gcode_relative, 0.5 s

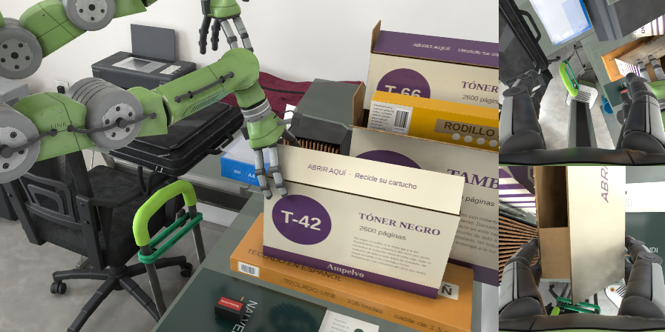R 673 -17 1000, 34 -22 -91, -68 -73 -7, 122, tips 18 -70 147, 18 68 147, -18 68 147, -18 -70 146. L 636 263 1192, 7 -4 -100, 29 -96 5, 126, tips 18 74 147, 18 -74 147, -18 -74 147, -18 74 147. Camera 274 -805 1562, 31 79 -52, 93 -37 0

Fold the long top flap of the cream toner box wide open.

T1 G91 G1 X-0.3 Y-0.5 Z14.0 A0.0 B0.0 C0.0 S125.5
T1 M100 (ring) 0.0 1.0 -0.3
